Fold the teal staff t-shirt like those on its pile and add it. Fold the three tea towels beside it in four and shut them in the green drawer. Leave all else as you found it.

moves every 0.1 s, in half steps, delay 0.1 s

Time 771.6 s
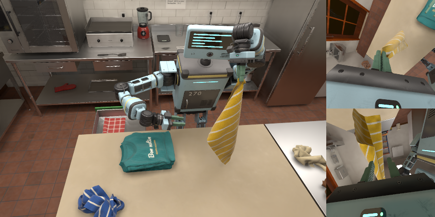C542 R532702449597521511488500599037e438694507 L592629443505588453465546582003e633630508

hold
hold
hold
hold
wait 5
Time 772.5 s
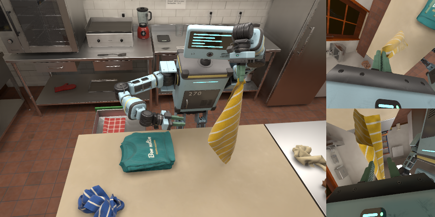C542 R532702449597521511488500599037e438694507 L592629443505588453465546582003e633630508

hold
hold
hold
hold
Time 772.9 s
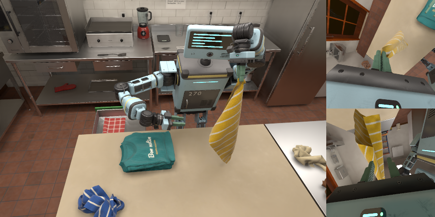C542 R532702449597521511488500599037e438694507 L592629443505588453465546582003e633630508

hold
hold
hold
hold
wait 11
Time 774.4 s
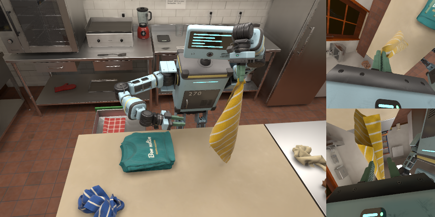C542 R532702449597521511488500599037e438694507 L592629443505588453465546582003e633630508

hold
hold
hold
hold
